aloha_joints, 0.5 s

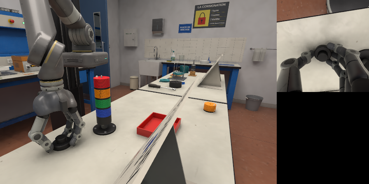R joints 88 50 25 103 -45 40 -115, 256 -500 893, 0 0 -100, 46 89 0, 53, tips 0 -39 176, 30 21 178, 0 37 178, -30 22 178. Torso joints 872. Base. Camera 589 -864 1191, -19 94 -29, 98 20 1
[1.541, 0.879, 0.433, 1.806, -0.789, 0.692, -2.003, 0.35, 0.000, -0.039, 0.176, 0.030, 0.021, 0.178, 0.000, 0.037, 0.178, -0.030, 0.022, 0.178, 0.872, 0.000, 0.000, 0.000]

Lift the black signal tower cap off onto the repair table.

[1.543, 0.878, 0.435, 1.808, -0.790, 0.692, -2.011, 0.39, 0.000, -0.043, 0.176, 0.030, 0.025, 0.178, 0.000, 0.041, 0.178, -0.030, 0.027, 0.178, 0.872, 0.000, 0.000, 0.000]
